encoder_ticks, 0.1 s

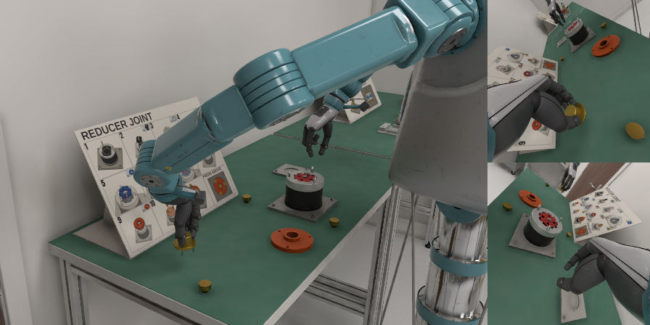R joints 92 14 -145 71 7 19 84, 491 -80 104, 0 0 -100, 25 97 0, 10, tips 16 29 124, 15 65 126, 7 43 74. L joints 38 72 -71 65 137 -48 -97, 373 485 78, 0 0 -100, -54 84 0, 20, tips 15 -27 124, 24 -62 125, 6 -64 125. Torso joints 469. Base. Camera -364 1022 589, 68 -64 -36, -68 -73 3
3097,2206,393,2856,2132,2263,3003,10,16,29,124,15,65,126,7,43,74,2486,2863,1235,2793,3605,1504,943,20,15,-27,124,24,-62,125,6,-64,125,469,0,0,2048

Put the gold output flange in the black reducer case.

3097,2205,393,2855,2132,2263,3004,11,16,28,124,15,65,125,7,43,74,2506,2890,1214,2951,3518,1594,1085,6,16,-42,120,23,-54,123,6,-57,122,469,0,0,2048
